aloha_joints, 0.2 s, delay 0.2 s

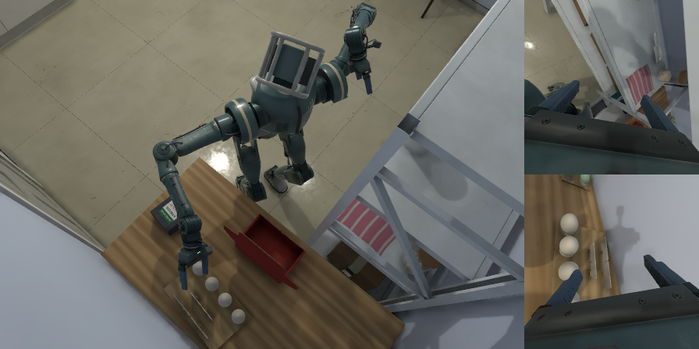R joints 28 92 -23 90 68 -46 -25, 518 -629 218, 74 -31 -60, 24 -71 66, 110. L joints 56 133 25 135 146 -100 117, 156 283 403, 51 19 -84, 84 -31 44, 110. Torso joints 370. Base. Camera 751 -593 1671, -31 24 -92, 46 88 7
[0.974, 2.313, 0.430, 2.348, 2.555, -1.748, 2.040, 1.00, 0.491, 1.606, -0.407, 1.568, 1.179, -0.802, -0.434, 1.00, 0.370, 0.000, 0.000, 0.000]

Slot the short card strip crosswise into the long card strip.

[0.976, 2.313, 0.430, 2.348, 2.556, -1.750, 2.040, 1.00, 0.489, 1.613, -0.411, 1.570, 1.183, -0.793, -0.431, 1.00, 0.370, 0.031, -0.017, 0.128]
